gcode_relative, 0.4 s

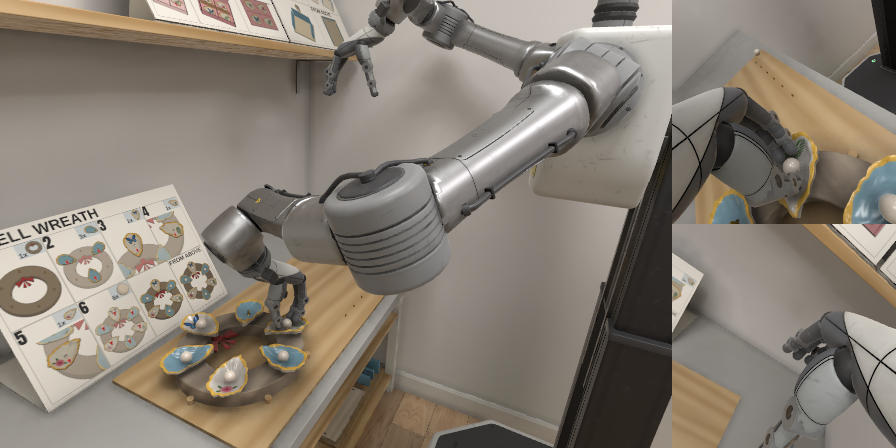R 563 16 1311, 0 0 -100, 100 0 0, 104, tips 9 -10 133, 25 112 135, 7 113 135, -11 113 131. L 503 369 883, 0 0 -100, 16 99 0, 20, tips 15 -31 134, 26 -68 135, 8 -67 136, -11 -46 61. Base. Camera 101 905 1336, 45 -82 -35, -87 -49 3

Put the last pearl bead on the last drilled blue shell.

T2 G91 G1 X0.0 Y0.0 Z0.0 A0.0 B0.0 C0.0 S30.4
T2 M100 (thumb) -0.1 1.1 0.0
T2 M100 (index) 0.0 -1.7 0.0
T2 M100 (middle) -0.5 -2.7 -0.5
T2 M100 (ring) 0.1 1.6 7.3
